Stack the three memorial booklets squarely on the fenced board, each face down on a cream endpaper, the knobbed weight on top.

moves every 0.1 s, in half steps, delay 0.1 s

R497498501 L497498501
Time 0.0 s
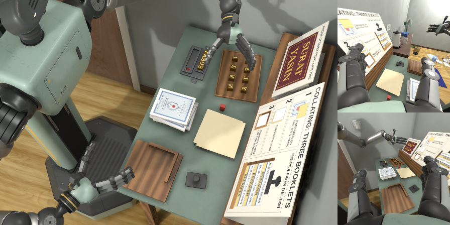C564 R450772346563507577577490438126t500425645i523574647m500574647r477574647e333794307 L543779433495507400400498505126t500576645i523426647m500426647r477426647e476790529

R497500501
hold
Re499490502 L497500501e498492499
Re498482503 Le498486499
Re495478504 Le498484499
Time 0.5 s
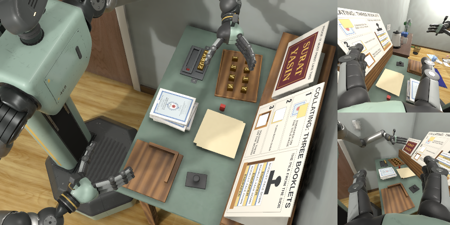C564 R450772346563507577577490438126t500425645i523574647m500574647r477574647e332794308 L543779433495507400400498505126t500576645i523426647m500426647r477426647e476790529

Re495478504 Le498484499
Re495474504 Le496478499
R497500501e495470504 Le496474499
Re495466504 Le497474498
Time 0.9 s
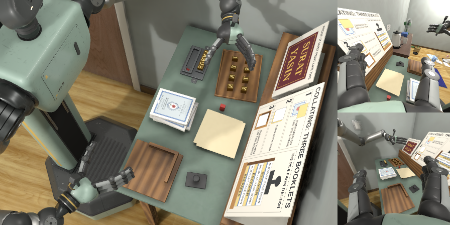C564 R450772346563507577577490437126t500425645i523574647m500574647r477574647e331789309 L543779433495507400400498505126t500576645i523426647m500426647r477426647e475786529

Re495462504 Le497470498
Re495462504 Le497468498
Re497460505 Le498468496
Re498458503 Le498466496
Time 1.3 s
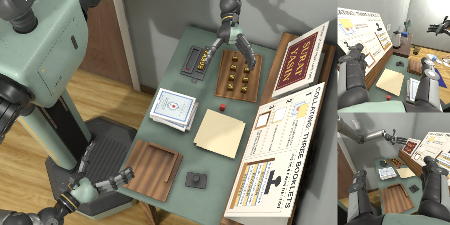C564 R450772346563506577577490437126t500425645i523574647m500574647r477574647e330781310 L543779433495507400400498505126t500576645i523426647m500426647r477426647e474779529

R496500502e497458501 Le498466496
Re499460502 Le499466494
Re500460500 Le499466494
Re501458498 Le502464494
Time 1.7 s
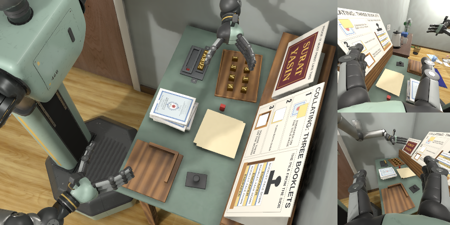C564 R450772346563506577577490437126t500425645i523574647m500574647r477574647e329772311 L543779433495507400400498505126t500576645i523426647m500426647r477426647e473772528

Re501460498 L500498500e502464494
Re503462499 Le502466494
Re504462498 Le503466492
Re504462498 Le503466492
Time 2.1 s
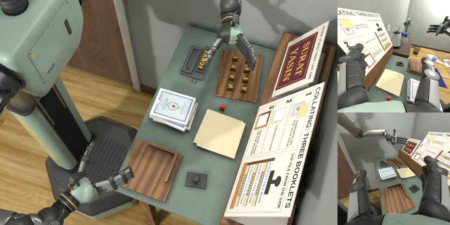C564 R450772346563506577577490437126t500425645i523574647m500574647r477574647e329763311 L543779433495507400400498505126t500576645i523426647m500426647r477426647e473764527

R496498502e505462496 L497498501e503466492
Re507464497 Le504466491
R497498501e507472497 Le504472491
Re507478497 L497496501e505478493
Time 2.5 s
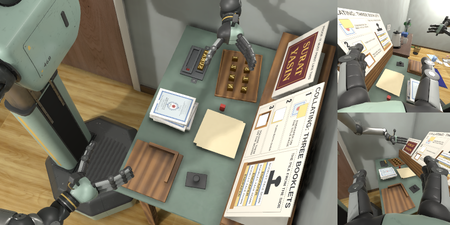C564 R450772346563506577577490437126t500425645i523574647m500574647r477574647e329755311 L543779433495507400400498505126t500576645i523426647m500426647r477426647e474757525

Re504484498 Le503484495
hold
R497496501e504492498 Le502490497
hold
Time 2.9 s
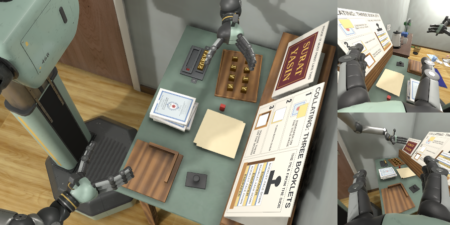C564 R450773346563507577577490437126t500425645i523574647m500574647r477574647e330751311 L543779433495507400400498505126t500576645i523426647m500426647r477426647e475753524

hold
hold
hold
B499499501
B492495507
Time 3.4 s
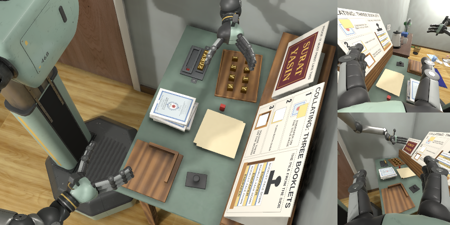C564 R450772346563507577577490437126t500425645i523574647m500574647r477574647e330750311 L543779433495507400400498505126t500576645i523426647m500426647r477426647e475752524

B480487518
B468479529
B461474536
B459473537
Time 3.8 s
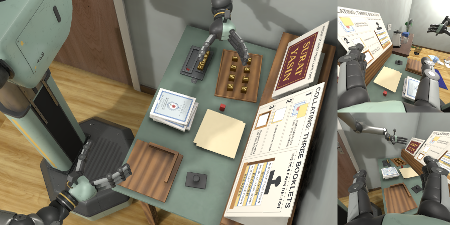C564 R447772348559507580580490441126t500425645i523574647m500574647r477574647e326750307 L535780440500507400400498500126t500576645i523426647m500426647r477426647e460752528

B466477531
B478485521
hold
hold
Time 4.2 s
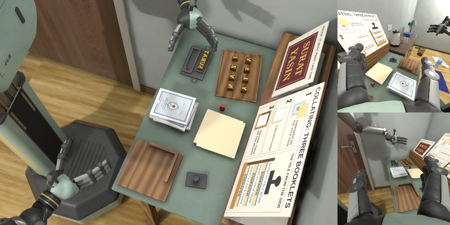C564 R432772350552506585585489449126t500425645i523574647m500574647r477574647e321751298 L512777449509508401400499491126t500576645i523426647m500426647r477426647e433752530

hold
hold
hold
hold
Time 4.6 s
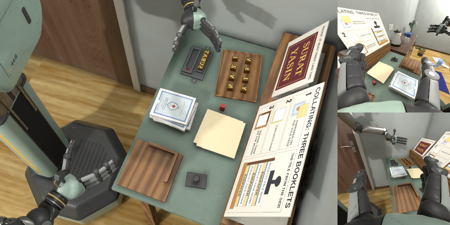C564 R437772350551507585586490449126t500425645i523574647m500574647r477574647e322750298 L516780450509507401400498491126t500576645i523426647m500426647r477426647e434752530

hold
hold
hold
hold
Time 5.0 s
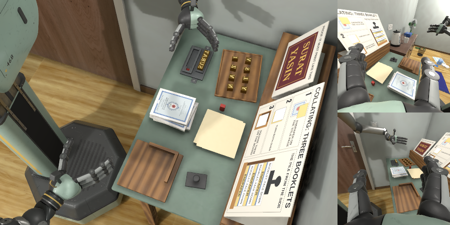C564 R435772350551507585586490449126t500425645i523574647m500574647r477574647e321750298 L514779450509508401400498491126t500576645i523426647m500426647r477426647e433752530

hold
Li500495498r500495498
Li500485492r500485492
Li500481490r500481490
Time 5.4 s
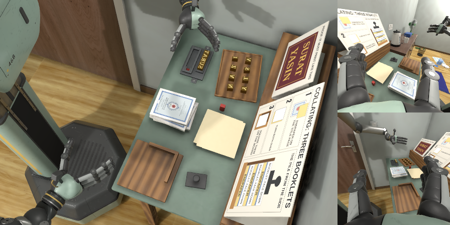C564 R435772350551507585586490449126t500425645i523574647m500574647r477574647e321750298 L514779450509507401400498491126t500576645i523425646m500426647r477425646e433752530

Li500478486r500478486
Li500485489r500485489
Li500491493r500491493
hold
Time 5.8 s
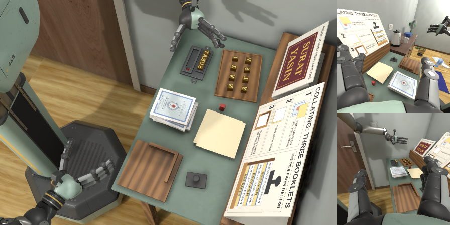C564 R435772350551507585586490449126t500425645i523574647m500574647r477574647e321750298 L514779450509508401400498491126t500576645i523401632m500426647r477401632e433752530

hold
hold
Ri500506498r500506498
Ri500516492r500516492
Ri500518490r500518490
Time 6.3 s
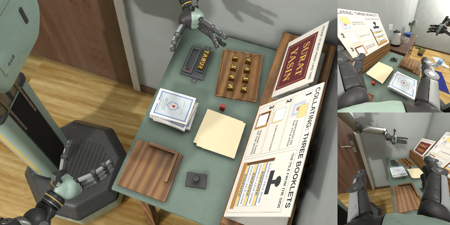C564 R435772350551507585586490449126t500425645i523575646m500574647r477575646e321750298 L514779450509508401400498491126t500576645i523397629m500426647r477397629e433752530

Ri500522485r500522485
Ri500515489r500515489
Ri500509493r500509493
Ri500504497r500504497
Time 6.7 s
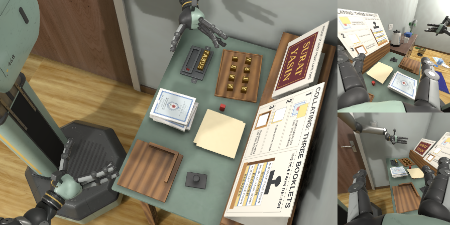C564 R435772350551507585586490449126t500424645i523599632m500574647r477599632e321750298 L514779450509507401400498491126t500576645i523397629m500426647r477397629e433752530

hold
R505504503496500499500t500502500m500498500 L496502499502498501500
R533520515485500497500t500506500m500495500 L485514497507490505500
R562536526472502495500t500509500m500492500 L476526493513480509500
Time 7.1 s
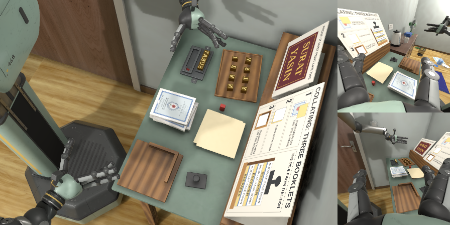C564 R436773350551508585586489449126t500425645i523603629m500573647r477603629e322750298 L514779450510508401401498490126t500576645i523397629m500426647r477397629e433752530

R573542531466502496500t500510500m500490500 L475530495516476508500
R577544533465502495500t500510500m500490500 L475530495516476508500
R575542532465502495500t500508500m500490500 L475530495515476510500
R575544532463502497500t500507499m500490499 L473532494515476510500
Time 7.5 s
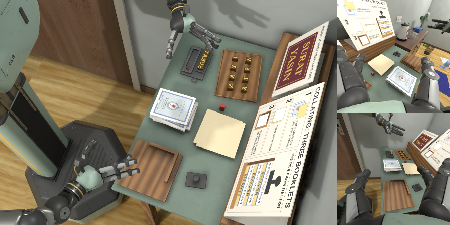C564 R451782357553524581584474453107t500436646i523603629m500561647r477603629e337756294 L510786449524520405404493474126t500576645i523397629m500426647r477397629e418759533

R573544531463502497500t500506499m500489499 L474530492516478508500
R575542532465502495500t500506500m500489500 L474530492518478510500
R574544534465502495500t500507500m500489500 L474532492517476511500
R576544535465502495500t500508500m500489500 L473532494515476510500
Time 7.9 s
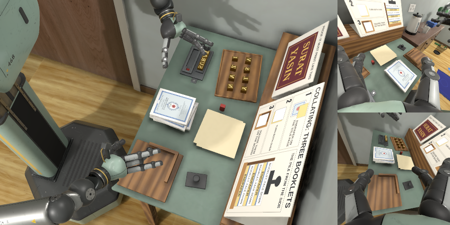C564 R468792364555542572583460460087t500444645i523603629m500548646r477603629e355763297 L505793447538534414411490456126t500576645i523397629m500426647r477397629e406762534

R574542534465502495500t500509500m500489500 L474530492515476510500
R572542532465502495500t500509499m500489500 L476530493516476508500
R572544532465502495500t500509500m500488500 L476530493516478508500
R574544534465502495500t500509500m500488500 L474530492515478510500
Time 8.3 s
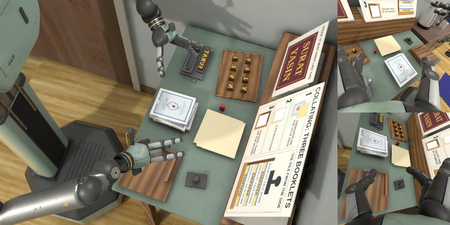C564 R485802371558557558580447472065t500453645i523603629m500535646r477603629e373769304 L500801446550547427421489439126t500576645i523397629m500426647r477397629e396766532

R574544534465502495500t500509500m500488500 L475532490515476510500
R574544534466504496500t500510500m500489500 L477532491518476510500
R572542532467502495500t500511500m500495500 L477530491518478510500
R572542532466502494500t500512500m500495500 L475530490515478510500
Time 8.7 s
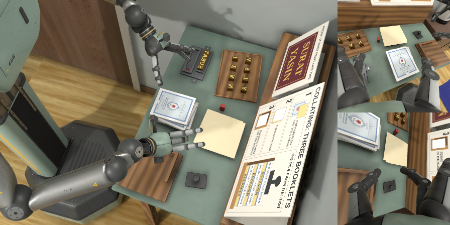C564 R502813378561568540578439486041t500463645i523603629m500521647r477603629e390772316 L495809445557559443434491425126t500576645i523397629m500426647r477397629e390770528

R572544532465502495500t500512500 L475530490515476510500
R570544533467502495500t500512500 L475530490516476508500
R565540530470502494500t500503499m500496499 L478526493514480507500
R554534524475504495500t500507497i500498502m500487495r500498502 L481522492512484508500e491516474
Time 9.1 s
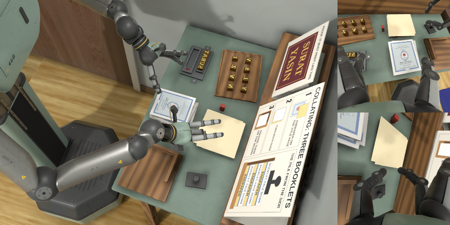C564 R519823386564574522575434501023t500476645i523603629m500516647r477603629e405770329 L490816443561569461449496414126t500576645i523397629m500426647r477397629e385775521

R538522516482502498500t500503500i500500499m500501500r500499500 L486516495508488506500
R520512509489502498500t500503501m500504502 L492508497506492502500
R508504503t500502501i500501499r500501499 L493502495
R500498500498500499500t500504499i500502499m500493498r500502498
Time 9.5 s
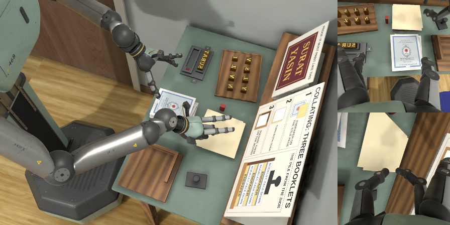C564 R528829390566575510574434510015t500480644i523600631m500513646r477599632e415767338 L488820443561574471458500409126t500576645i523397629m500426647r477397629e383777517

Rt500502500i500504496m500501500r500504496 L496498499500500500500
Ri500503498
R497500498
hold
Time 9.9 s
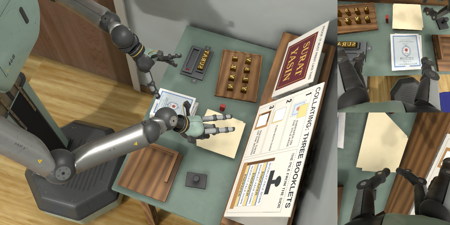C564 R529829390566575509574433511013t500483645i523603629m500514646r477598633e415767339 L487820442561574472458500409126t500576645i523397629m500426647r477397629e383777516

Rr500504496
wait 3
Rr500504496
R496496499 L497498498
L495498497
